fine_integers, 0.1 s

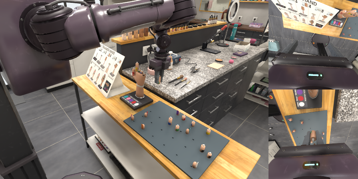R 549 -177 1052, 0 0 -100, 99 -10 0, 18. L 443 245 1278, 0 0 -100, 0 -100 0, 110. Base. Camera -78 -618 1437, 61 61 -51, 71 -71 1
54878,-17743,105225,-23324,-21046,66,1823,44289,24480,127798,-31406,-4,36,11000,0,0,0

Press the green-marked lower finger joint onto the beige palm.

55924,-11950,107548,-23417,-20956,64,0,44290,24508,127788,-31416,-3,35,11000,5,-1,-4
